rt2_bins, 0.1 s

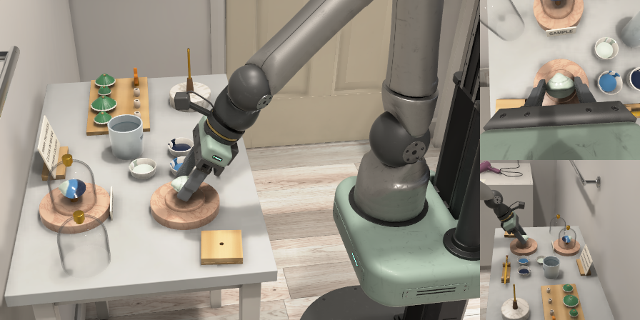R 470 73 58, 53 -3 -85, -4 -100 1, 54. Camera 514 1023 777, -12 -81 -58, -99 14 1

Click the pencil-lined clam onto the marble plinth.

0 128 128 128 128 128 128 88
